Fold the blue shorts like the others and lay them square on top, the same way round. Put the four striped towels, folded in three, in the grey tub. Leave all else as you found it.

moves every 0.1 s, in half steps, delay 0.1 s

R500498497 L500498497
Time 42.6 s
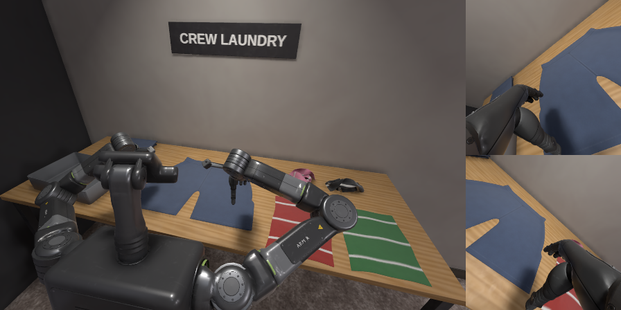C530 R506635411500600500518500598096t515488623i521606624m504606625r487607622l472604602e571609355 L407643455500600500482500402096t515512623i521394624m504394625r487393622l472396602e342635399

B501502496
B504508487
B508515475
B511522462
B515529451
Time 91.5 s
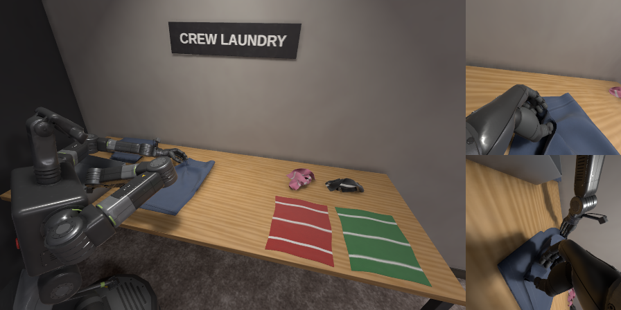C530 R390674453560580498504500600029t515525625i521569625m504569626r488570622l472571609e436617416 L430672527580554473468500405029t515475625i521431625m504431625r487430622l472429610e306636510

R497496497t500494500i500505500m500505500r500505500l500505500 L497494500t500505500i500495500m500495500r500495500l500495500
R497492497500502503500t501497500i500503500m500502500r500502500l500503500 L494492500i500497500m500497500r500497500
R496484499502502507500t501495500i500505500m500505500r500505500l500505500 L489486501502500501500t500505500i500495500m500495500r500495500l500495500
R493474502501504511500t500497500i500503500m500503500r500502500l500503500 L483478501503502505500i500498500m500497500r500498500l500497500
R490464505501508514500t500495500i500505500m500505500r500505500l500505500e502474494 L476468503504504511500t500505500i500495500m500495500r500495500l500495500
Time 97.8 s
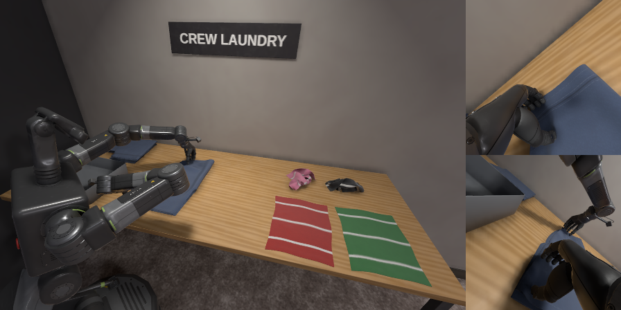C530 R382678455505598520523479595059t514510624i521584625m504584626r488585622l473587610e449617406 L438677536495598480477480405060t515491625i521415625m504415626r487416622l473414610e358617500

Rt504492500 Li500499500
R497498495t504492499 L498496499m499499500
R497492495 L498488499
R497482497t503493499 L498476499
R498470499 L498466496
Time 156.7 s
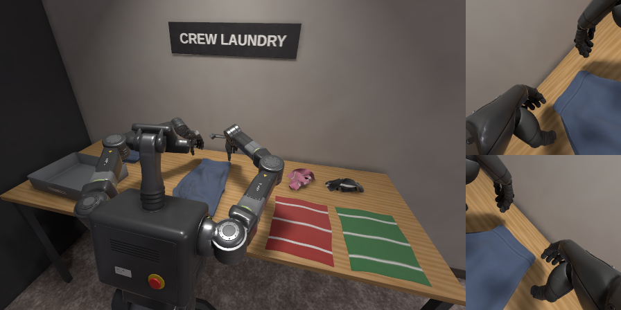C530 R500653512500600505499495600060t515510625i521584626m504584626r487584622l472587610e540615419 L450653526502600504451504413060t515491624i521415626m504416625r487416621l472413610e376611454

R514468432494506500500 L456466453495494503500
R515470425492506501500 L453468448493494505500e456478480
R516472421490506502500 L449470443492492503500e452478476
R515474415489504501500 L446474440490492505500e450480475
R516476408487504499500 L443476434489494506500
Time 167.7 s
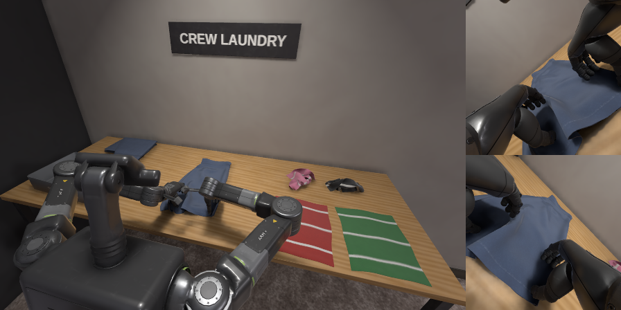C530 R478679438500600501502499600056t515510624i521581626m504581625r488576621l472577609e545625370 L442676446511594532469534411060t515490624i521416625m504416625r487416622l472413609e351620412

Rm500499500 L486506501
Rt500501500 L480506501t500502500
L475506502t498503500
L470504501t497504500e474498488
L467504501t495506500
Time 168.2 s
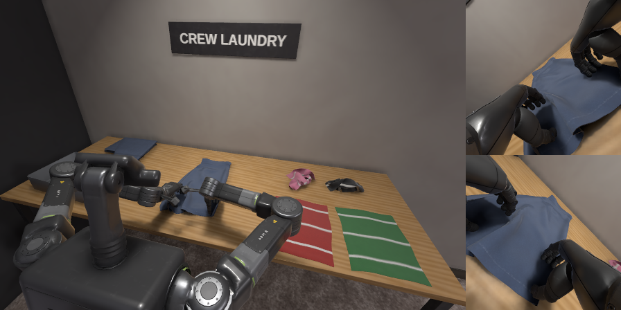C530 R478679438500600501502499600056t515510624i521581626m504581625r488576621l472577609e545625370 L439676446512594532469534411056t519487624i521416625m504416625r487416622l472413609e348621411

L467504501t493507500
L467506501t492508500
Ri500499500 L466506499t491508500
L466506499t492508500
L466504502t494508499
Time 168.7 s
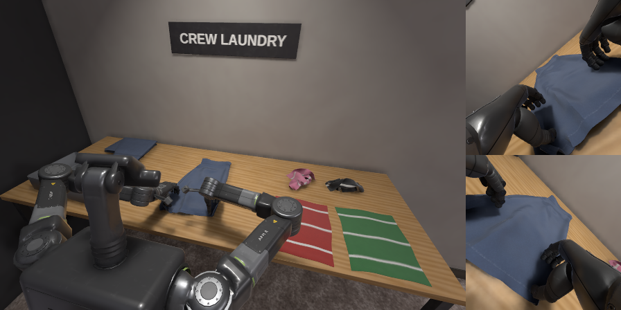C530 R478679438500600502502498600055t515511624i521580626m504580625r488576621l472577609e545625370 L431676446512594532469534411058t516489624i521416625m504416625r487416622l472413609e341621407

Rt500502500r500499500 L469504502
L467504501
Rl500499500 L467504501e473498479
Rm500499500 L467504501t495506500
Rr499499500 L469504502
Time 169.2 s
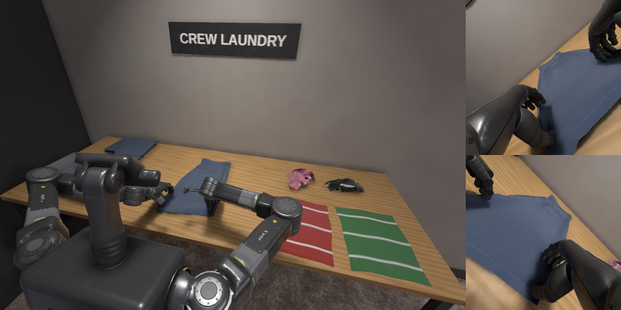C530 R478679438500600501502499600054t515511624i521580626m504580625r488575621l472577609e545625370 L424676447512594532469534411060t516491624i521416625m504416625r487416622l472413609e333621402

Ri500499500 L475504502
Rr500499500 L479504503
Rm500499500r500499500l500499500 L482504503t491507499
Rt499501500r500499500 Lt489507499
Rr500499500
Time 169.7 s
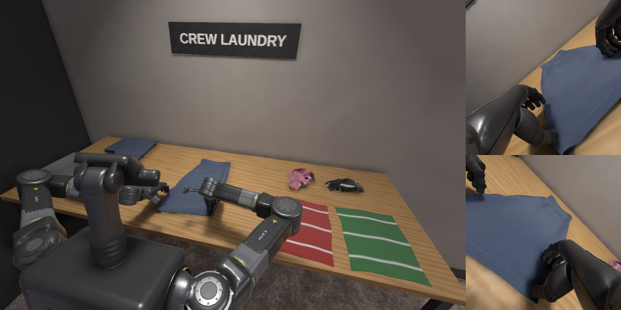C530 R478679438499600501502499600052t516512624i521579625m504579625r488574621l472576609e545625370 L419676447512594532469534411059t519490625i521416625m504416625r487416622l472413609e329621398

Ri500499500 L496502499t492505499
hold
Rt499502500 Lt496503499
Rm500499500 Lt501500500
Lt503499500
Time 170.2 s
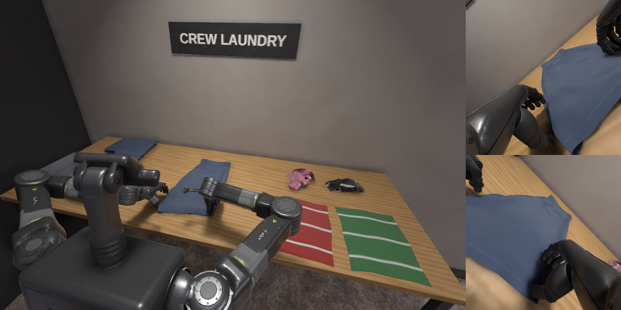C530 R478680438500600501502499600051t516512624i521578625m504578625r488574621l472575609e545625370 L418677447511594532469534411064t509494624i521416625m504416625r487416622l472413609e328621398

Lt504499501
R504500498r500499500 L498492499t504498501
R504490498 L496482499t505498501
R503472497l500499500 L493466502t503498500
R501456496 L490452499t502500500i500499500m500499500r500499500
R500452497m500501500r500501500l500501500 L493450499t500499500
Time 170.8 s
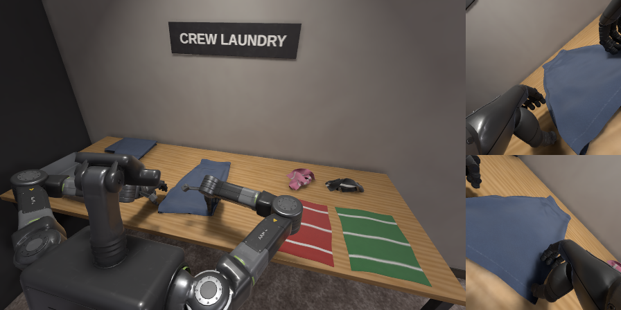C530 R478676438500600501503499600049t515514624i521578625m504578625r488573621l472575609e545624370 L417673448511594532469534411061t515492624i521416625m504416625r487415622l472413609e327620397

R501460498r500503500l500504500 L496464499l500499500
R502470507500498500500t500496500i500506500m500506500r500511500l500510500 L505478507497502500500t500501500i500498500m500499500r501498500l500498500e504480501
R504476514t500499500i500503500m500504500r500508500l500511500 L511484515496504502500t500501500i500499500r501499500l500499500e512480508
R504480522499496502500t500496500i500506500m500505500r500508500e493488505 L520488523493506502500t500502500i500498500m500498500r500498500l500499500
R506482529499494502500t500499500i500500499m500501500r500502500l501503500 L526490528492506503500t500501500i500499500m500499500r500499500
